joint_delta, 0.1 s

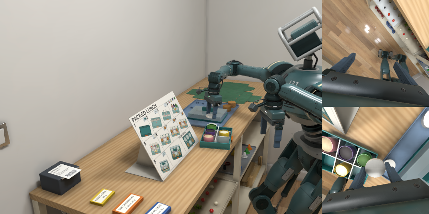R joints 90 61 -88 118 -93 89 42, 415 -245 102, 8 1 -100, 27 -96 1, 55. L joints 110 77 -85 122 -73 108 -132, 336 327 220, 0 0 -100, 0 -100 0, 110. Torso joints 384. Base. Camera 841 1389 751, -8 -94 -34, -99 10 -3

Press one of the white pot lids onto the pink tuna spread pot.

R513406489471499493566490 L502499501498502502500500 T498 B500500500
